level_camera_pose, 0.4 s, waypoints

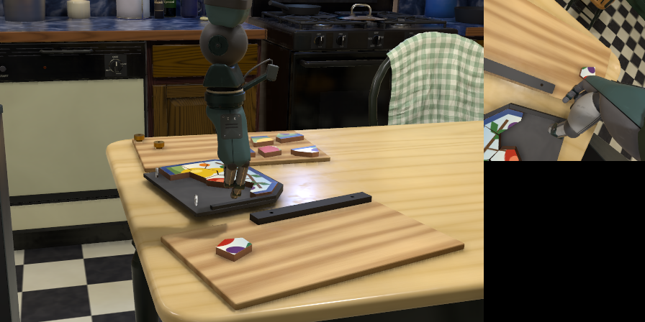R -9 365 1100, -7 81 59, 14 59 -79, 36, tips 15 12 124, 15 81 126, 6 43 74. Base. Camera 1198, 1 29 96, 100 -2 0
R498591525493581559514559421036t500500500i500500500m500500500 B500500500

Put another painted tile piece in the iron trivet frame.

R498591506499590543550538422036t500499500
